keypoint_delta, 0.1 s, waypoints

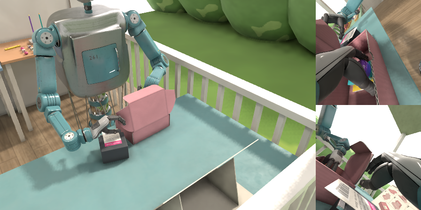R -185 743 958, 79 50 36, 45 -87 21, 29, tips 15 24 124, 20 68 125, 4 69 125. L -116 852 1126, -1 100 -2, 56 2 83, 96, tips 16 10 123, 21 -106 124, 4 -106 126. Base. Camera 1628, -1 55 84, 100 2 0

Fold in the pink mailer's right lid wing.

R520499546496504502500496504t500500501i501502501m500501500 L500506500498497504505504511t500497501i500500500m500505501 B499500500
